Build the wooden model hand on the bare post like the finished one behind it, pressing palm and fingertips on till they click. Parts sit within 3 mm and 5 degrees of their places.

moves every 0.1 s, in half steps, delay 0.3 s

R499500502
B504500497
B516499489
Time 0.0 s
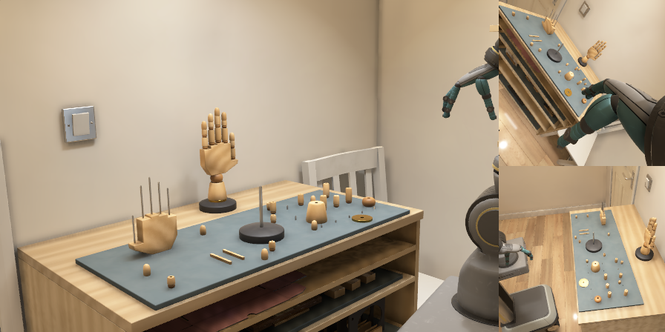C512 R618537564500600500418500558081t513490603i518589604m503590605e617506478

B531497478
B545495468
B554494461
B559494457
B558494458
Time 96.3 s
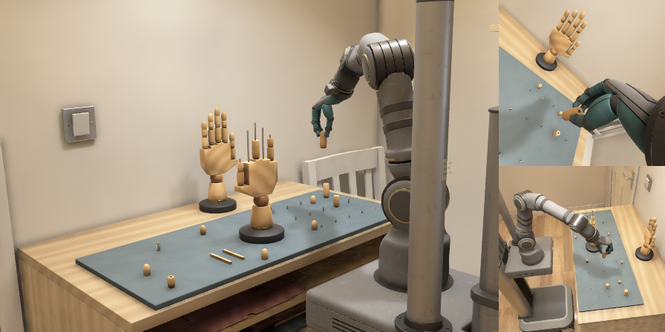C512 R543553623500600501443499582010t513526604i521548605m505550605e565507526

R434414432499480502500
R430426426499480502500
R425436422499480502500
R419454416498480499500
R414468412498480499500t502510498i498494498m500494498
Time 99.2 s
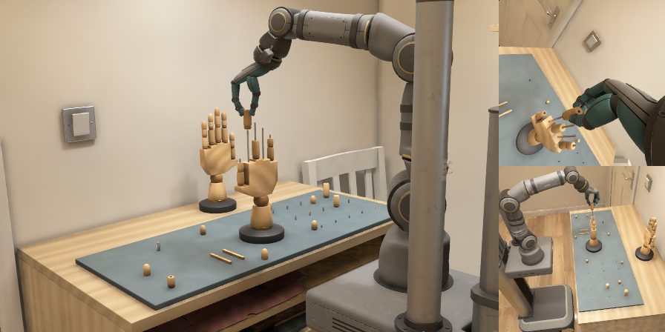C512 R495534573502600501414502552011t513525605i520548605m505549606e577504514

R499574502t500508498i499496499m500496498
R501566503t500503499i500498499m500499499
R501550503t500499500i500501500m500501500
R501528503t500499500i500501500m500501500
Rt500498500i500502500m500502500
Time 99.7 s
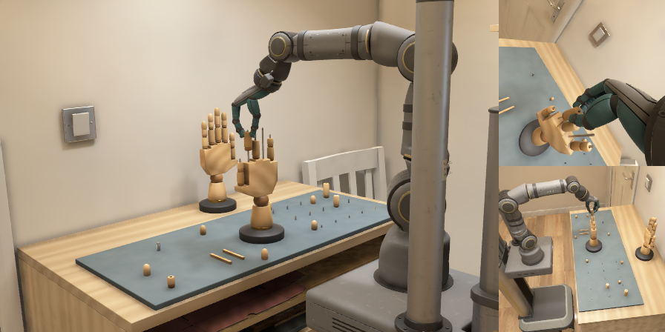C512 R495547573502600501414502552011t513525605i520548606m505549606e579504513

Rt500498500i500502500m500502500
Rt500494500i500507500m500507500
Rt500492500i499511500m500510500
Rt500495500
Rt500498500i500505500
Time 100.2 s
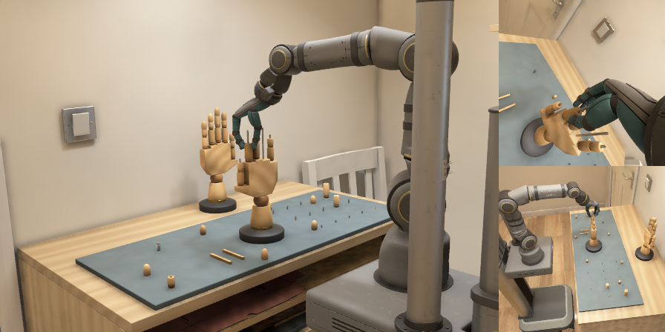C512 R495552573503600501414502552017t513522605i520551606m505552606e579504513

hold
R499482502t500501500
R499454502500502500500
R499420502500504500500
R503396505500506500500
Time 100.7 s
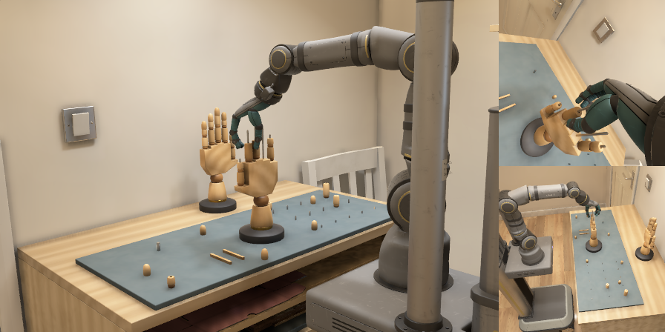C512 R495552573502600501414502552032t513517605i520561606m506562606e579504513

R518404527500510500500
R537430559500514500500
R554464590500516500500
R562482603500516500500
R567498609500518500500
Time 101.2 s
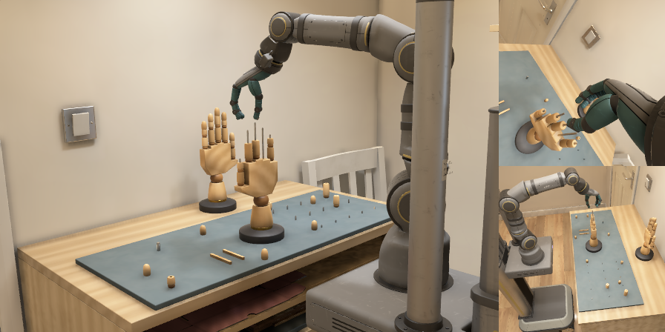C512 R497534576502600501417501556031t513518605i520561606m506562606e578504514

R567506609500518500500
R565516608500518500500
R564526606500518500500
R563540601501520503500e456512536
R560554598501520503500e459516539
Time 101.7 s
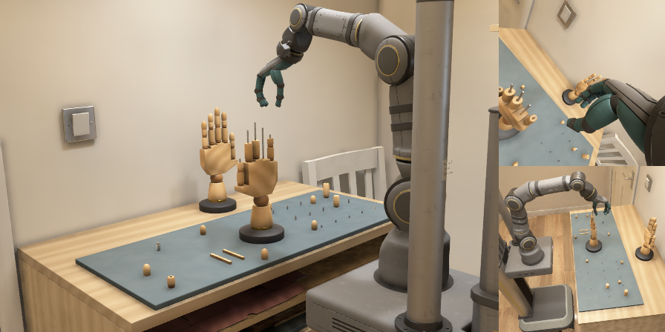C512 R511531599502600500425502566031t513518605i520561606m506562606e570505518

R556566591502518501500
R555574588500518500500
R554580586500518500500
R552582583502518501500
R550582582502518501500
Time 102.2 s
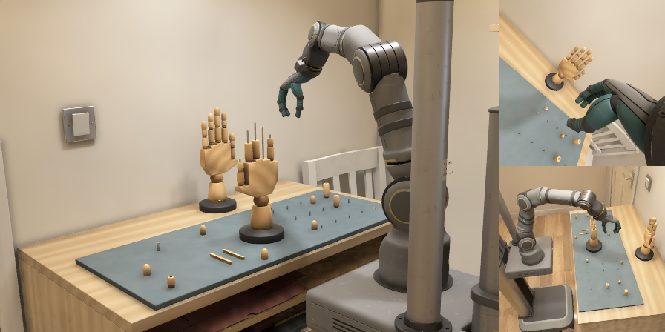C512 R525542621501600500436501577031t513518605i520561606m506562606e561508527

R551582580502518501500
R550582582500518500500
R550580582502518501500
R550580582502518501500
R551582580502518501500
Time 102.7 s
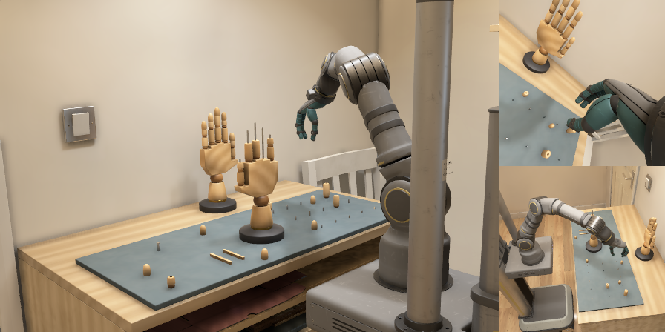C512 R537561640501600500447501585031t513518605i520561606m506562606e556515540

R545586574502518501500
R538590563500516500500
R526584542502514501500
R515572524502510501500
R506548508502506501500e490516509
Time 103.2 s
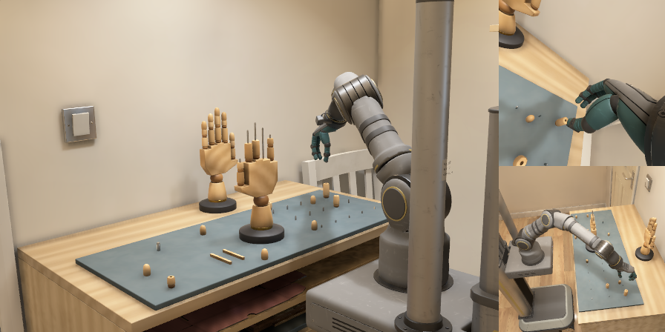C512 R548580658500600500460500592031t513518605i520561606m506562606e556527556

hold
hold
hold
hold
hold
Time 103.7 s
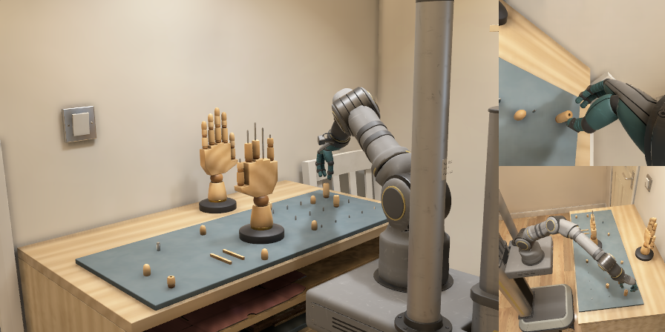C512 R550593662500600500465500594031t513518605i520561606m506562606e555534562

hold
R501498498
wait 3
R500516500
R500532500t500503500i500496500m500496500
R500542500t500505500i500494500m500494500
R500536500t500505500i500494500
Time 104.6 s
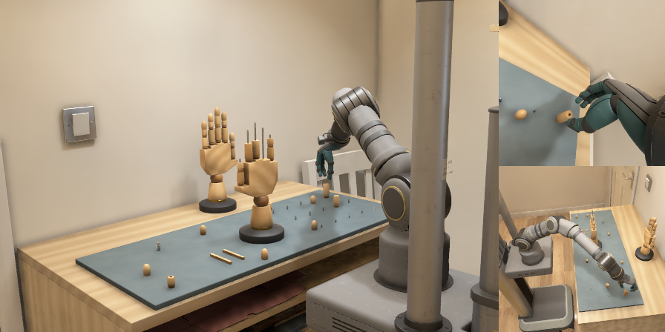C512 R550592662500600500465500594031t513518605i520561606m506562606e555534561

R500524500t499505500i500493500m500494500
R500510500500502500500t499505500i500493500m500494500
Ri500493500m500494500
Rt500505500i500493500m500494500
Rt500501499i499497499m500498499
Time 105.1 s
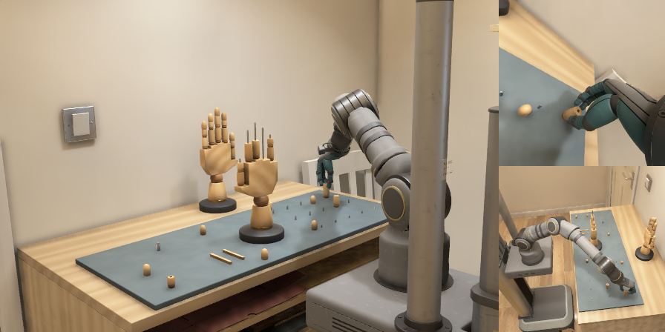C512 R550600662500600500465500594020t513523605i520554606m505556606e555535562

Rt501506498i499497498m500497498
Rt501510497i499496498m500496497
Rt502513496i499495498m500495497
Rt501512497
Rm499495498
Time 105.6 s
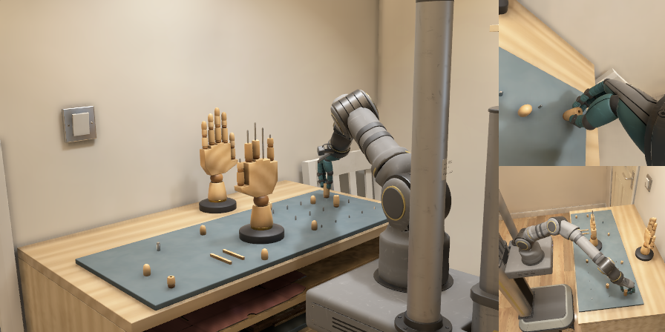C512 R550600662500600500466500594013t512524605i520548606m506551606e555535562

hold
R500496500
R499474497500498500500
R493446489
R483420469500494500500
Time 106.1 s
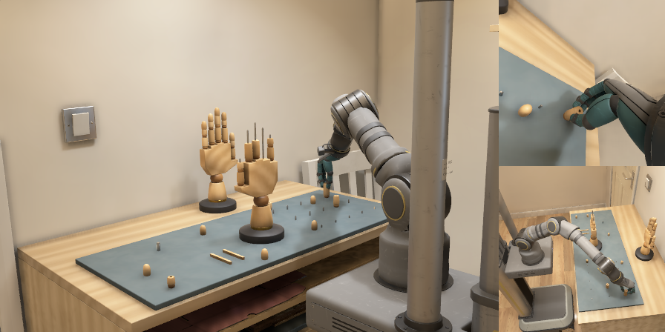C512 R550600662500600500466500594011t512526604i520549606m505551605e555535562

R471408448500492500500
R462406430499490502500
R457410422497488501500
R455412420498488499500
R453412419498488499500
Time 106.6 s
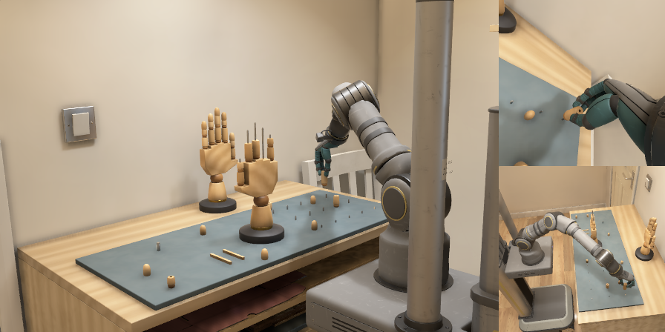C512 R548588658500600501463499593010t512527604i520549606m505551605e554528557

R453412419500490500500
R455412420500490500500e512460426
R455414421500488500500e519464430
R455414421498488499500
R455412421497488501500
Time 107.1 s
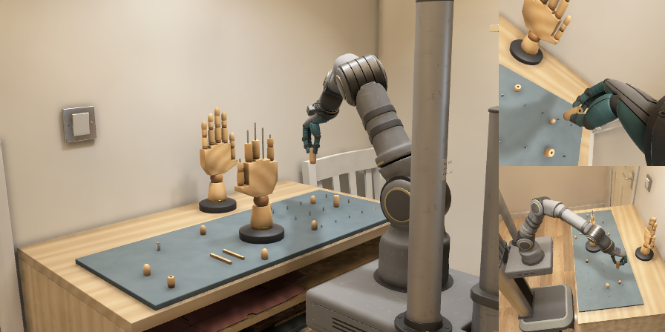C512 R537567639500600501455499589010t512527604i520549606m505551605e555514539

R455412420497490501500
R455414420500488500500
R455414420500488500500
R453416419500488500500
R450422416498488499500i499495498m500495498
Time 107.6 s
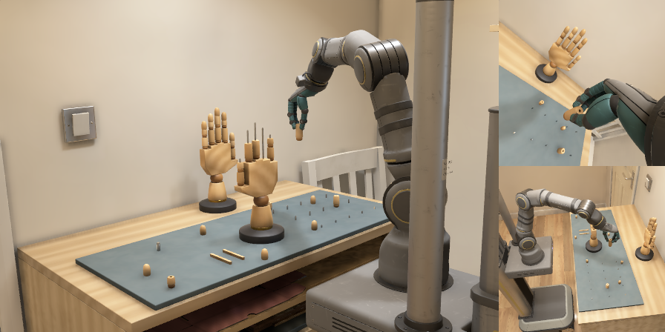C512 R527547621499600500447499585010t512527604i520549606m505551605e562507524

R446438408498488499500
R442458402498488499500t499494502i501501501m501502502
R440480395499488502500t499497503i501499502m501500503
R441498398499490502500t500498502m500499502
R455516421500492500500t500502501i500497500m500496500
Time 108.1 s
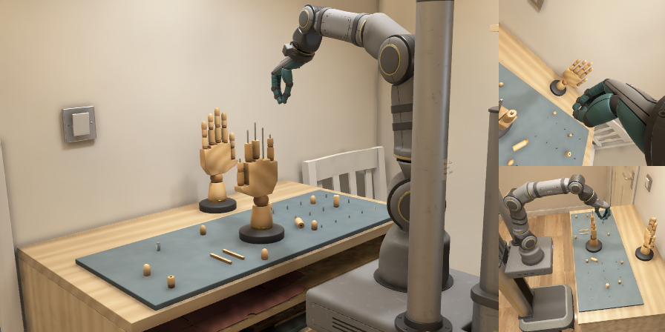C512 R516529601500600501440499580000t513536602i519544604m505545603e573505517

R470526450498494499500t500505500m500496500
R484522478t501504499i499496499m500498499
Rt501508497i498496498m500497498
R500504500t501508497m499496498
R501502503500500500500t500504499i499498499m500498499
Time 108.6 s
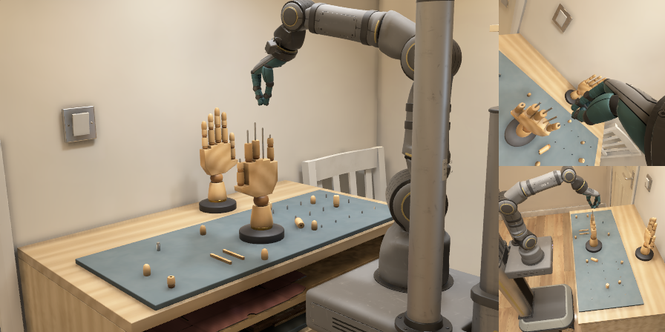C512 R505529581499600501434499575000t512534605i520542605m505543605e581505514

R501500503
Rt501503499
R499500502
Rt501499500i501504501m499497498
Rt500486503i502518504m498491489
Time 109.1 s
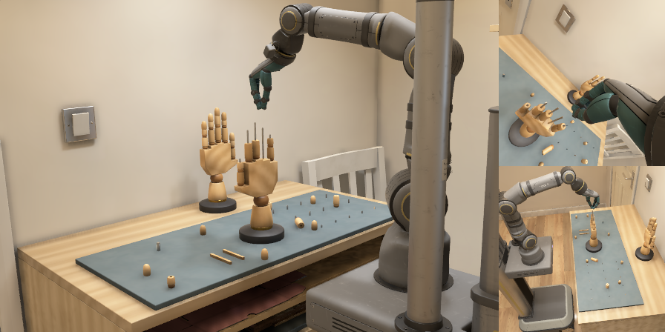C512 R504531580499600500434499575000t512535604i520542605m506542605e582505514

Rt500474503i499534502m498489474
Rt499465500i494540498m499495465
Rt501472498i493529496m501502470
Rt501476496i495518496m502504485
Rt500486497i496509497
Rm501502498
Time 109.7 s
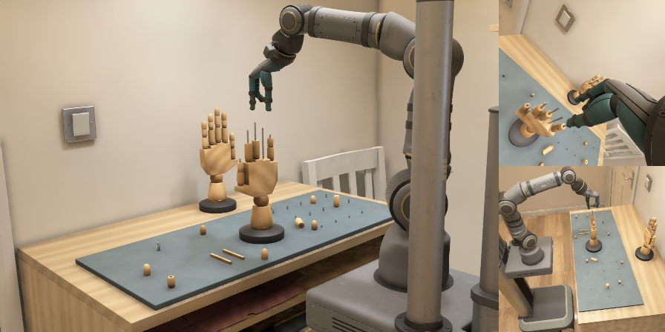C512 R504531580499600500434499575025t512513607i519570609m503531580e582505514

hold
R506500506500498500500t500504501i500496501m500501498
R523500518505490497500t500510501i500490501
R544504532510480495500t500512501i500490501
R563514544515470494500t500512500i500488500
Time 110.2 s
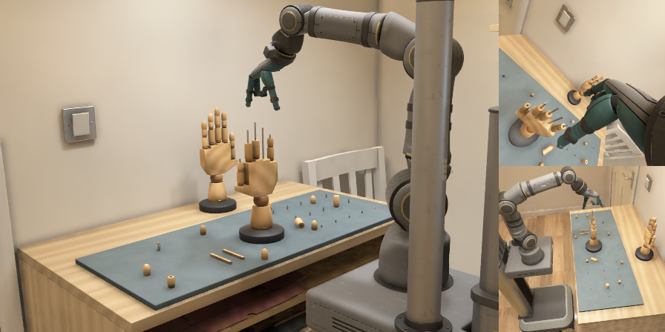C512 R504531580499600500434499575060t513490603i513589604m506536563e582505514

R569530546517464493500t500511500i500487500
R563548544519462494500t500511500i500487500
R553568537520462492500t500512500i500488500
R541588529520460492500t500504500i500497500
R531604521520460492500t500498500e549518517
